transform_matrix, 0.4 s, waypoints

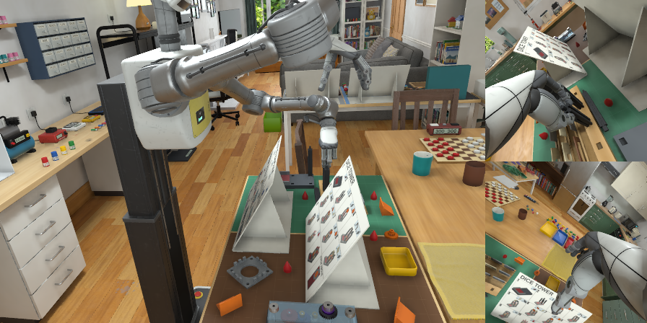R 563 7 526, 0 0 -100, 100 0 0, 104, tips 9 -10 133, 25 112 135, 7 113 135, -11 113 131. L 531 284 147, 0 0 -100, -7 100 0, 14, tips 16 -35 134, 25 -66 135, 6 -65 135, -11 -44 67. Base. Camera 460 -1066 769, -18 90 -40, 98 16 -8
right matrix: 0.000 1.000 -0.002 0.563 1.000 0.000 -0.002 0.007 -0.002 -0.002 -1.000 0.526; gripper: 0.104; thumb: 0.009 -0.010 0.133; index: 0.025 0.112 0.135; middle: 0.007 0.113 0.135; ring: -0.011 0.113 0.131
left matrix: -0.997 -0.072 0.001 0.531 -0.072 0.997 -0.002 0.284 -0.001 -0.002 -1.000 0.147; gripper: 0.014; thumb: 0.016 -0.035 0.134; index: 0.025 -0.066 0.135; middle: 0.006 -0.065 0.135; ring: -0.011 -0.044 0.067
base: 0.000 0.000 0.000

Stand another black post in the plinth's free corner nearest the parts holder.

right matrix: 0.000 1.000 -0.002 0.563 1.000 0.000 -0.003 0.007 -0.003 -0.002 -1.000 0.527
left matrix: -0.997 -0.072 0.002 0.531 -0.072 0.997 -0.001 0.285 -0.002 -0.001 -1.000 0.168; gripper: 0.000; thumb: 0.017 -0.054 0.127; index: 0.024 -0.057 0.132; middle: 0.006 -0.055 0.131; ring: -0.011 -0.045 0.062
base: 0.000 0.000 -0.001
